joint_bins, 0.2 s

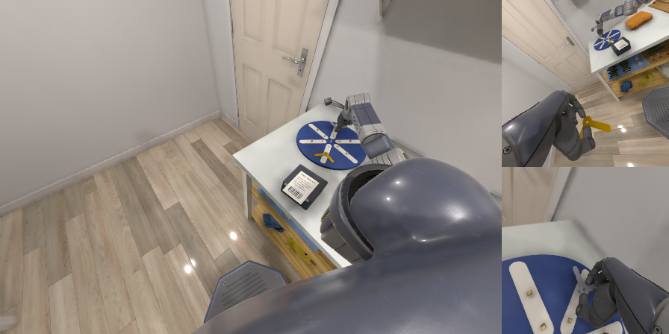R joints 72 68 -64 40 40 -55 28, 475 -730 26, 0 0 -100, 52 -85 0, 9, tips 17 30 107, 18 63 108, 7 44 67, -10 41 60, -21 41 54. L joints 88 94 -46 98 128 -102 -31, 333 320 353, 0 0 -100, -50 87 0, 8, tips 18 -30 106, 18 -63 108, 6 -44 66, -10 -41 59, -21 -41 53. Torso joints 582. Base. Head -28 53. Camera 98 -36 584, 53 -28 -80, -47 -88 0

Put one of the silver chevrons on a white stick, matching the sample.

127 126 128 125 127 131 128 0 128 128 128 128 128 128 128 128 128 128 128 128 128 128 128 128 128 128 128 128 128 128 0 128 128 128 128 128 128 128 128 128 128 128 128 128 128 128 128 128 128 128 128 128
